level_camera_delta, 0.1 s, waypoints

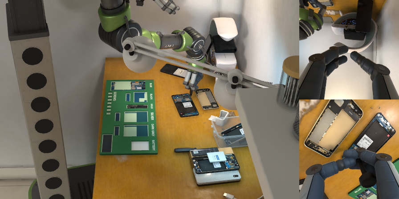R 174 1008 1471, -8 99 -12, -56 -15 -82, 0, tips 0 4 125, 12 -1 128, -12 4 127. L 98 752 1655, 77 64 -8, 8 4 100, 4, tips 0 11 146, 12 -10 147, -12 -10 147. Base. Camera 1054, 0 58 81, 100 0 0

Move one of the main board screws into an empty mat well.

R500497499500500500500t500514487i500486491m500489493 L499500500500500500501t500501501i500500500m500500500 B500500500
